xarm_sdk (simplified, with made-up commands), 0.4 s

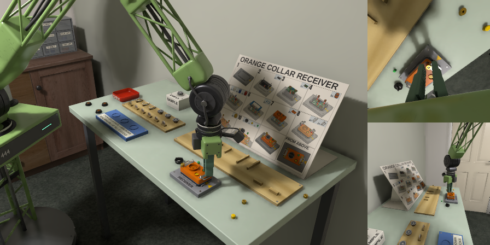R 881 -4 859, 0 0 -100, 44 -90 0, 16. Camera 1069 -729 1410, -30 84 -46, 94 33 -1
arm.set_servo_cartesian([881.0, -3.8, 859.1, -180.0, -0.1, 25.9])
arm.set_gripper_position(128)

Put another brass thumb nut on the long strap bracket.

arm.set_servo_cartesian([882.0, -3.5, 868.2, -180.0, -0.1, 26.8])
